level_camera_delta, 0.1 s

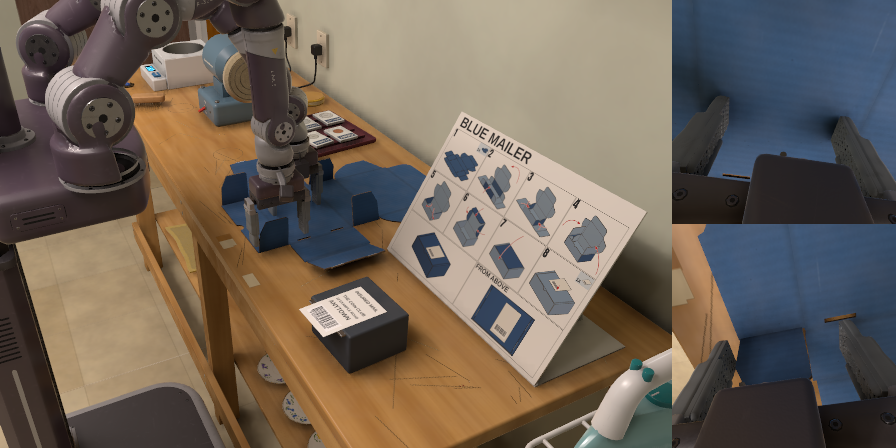R -110 688 1107, 0 100 0, 89 0 46, 94. L -88 710 1261, 0 100 0, -89 0 -46, 94. Base. Camera 724, 0 52 86, 100 0 0

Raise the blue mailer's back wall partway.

R509489505500500500501 L500507500500500499501
